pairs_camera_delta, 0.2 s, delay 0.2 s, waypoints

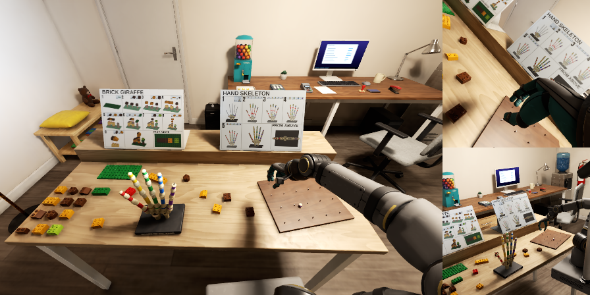R 195 131 649, -12 78 61, -17 -62 77, 22, tips 13 22 104, 20 56 105, 6 56 105. Base. Camera 1415, 0 -79 -62

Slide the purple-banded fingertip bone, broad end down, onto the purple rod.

position x=+61 y=+28 z=+20 rotation rx=-0.3 ry=-1.0 rz=-0.4 grip=-1 thumb thumb_x=+0 thumb_y=+0 thumb_z=+0 index index_x=+0 index_y=-1 index_z=+0 middle middle_x=+0 middle_y=+0 middle_z=+0 | base forward=+0 left=+0 turn_left=+0.0
